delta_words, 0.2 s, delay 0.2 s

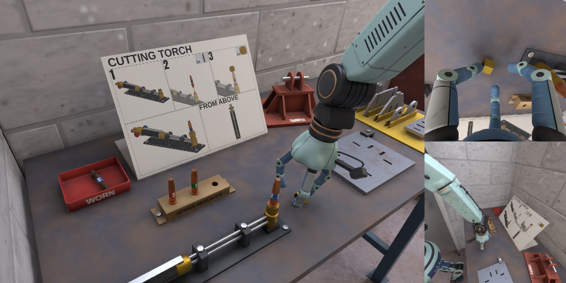R 198 458 460, -16 99 -5, -95 -17 -27, 52, tips 0 -34 147, 29 17 147, -29 17 146. Base. Camera 497, 1 58 82, 100 -2 0

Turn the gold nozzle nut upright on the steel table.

R left 9 up 4 near 3 tipaway 0 open 1t500500500i500500500m500500500
